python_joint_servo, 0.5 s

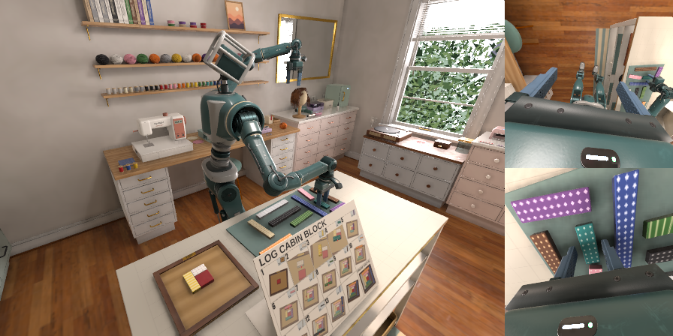R joints 2 50 -3 100 -129 96 84, 374 -431 884, 0 0 -100, -96 -27 0, 46. L joints 141 6 -132 48 -33 104 -151, 513 117 1385, 0 0 -100, 0 -100 0, 110. Torso joints 498. Base. Camera -339 -1169 1555, 36 82 -45, 91 -41 0
right.servo_j([0.030, 0.879, -0.056, 1.747, -2.255, 1.672, 1.466])
right.gripper.move(0.046)
left.servo_j([2.454, 0.106, -2.312, 0.833, -0.570, 1.817, -2.634])
left.gripper.move(0.110)
torso.move(0.498)
base.move(0.000, 0.000, 0.000)

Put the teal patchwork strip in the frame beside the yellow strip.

right.servo_j([0.027, 0.875, -0.060, 1.740, -2.261, 1.661, 1.464])
